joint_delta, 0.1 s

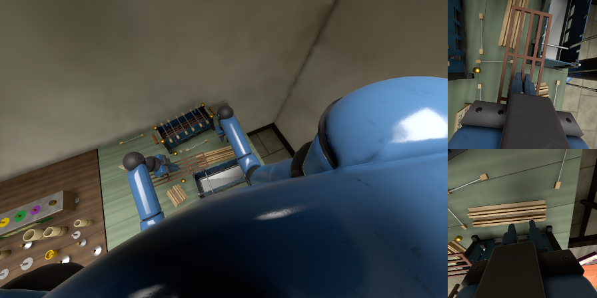R joints 0 8 97 0 -106 1, 483 -219 160, -1 0 -100, -3 -100 0, 29. L joints -3 -2 111 29 -106 -81, 414 97 194, -2 -46 -89, -100 4 0, 7. Torso joints 826. Base. Camera 86 -26 930, 39 -18 -90, -42 -91 0

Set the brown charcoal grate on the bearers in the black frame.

R495543442501519506500 L413473537497530579493 B500500500
